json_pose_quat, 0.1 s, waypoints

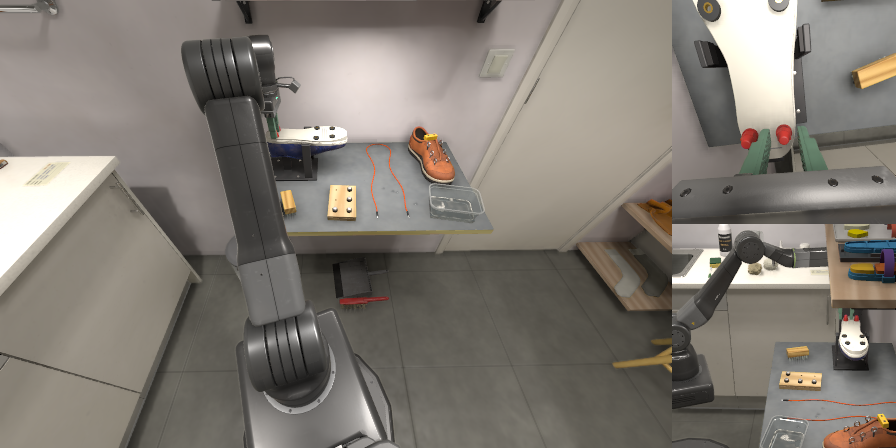R 713 -127 171, 0 0 -100, -92 39 0, 31. Camera -94 -29 608, 61 -24 -75, -36 -93 0
{"arm": {"position": [0.713, -0.127, 0.171], "rotation": [0.002, 0.553, -0.833, 0.001], "gripper": 0.031}}

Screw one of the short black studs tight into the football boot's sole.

{"arm": {"position": [0.711, -0.129, 0.187], "rotation": [0.002, 0.551, -0.834, 0.001]}}
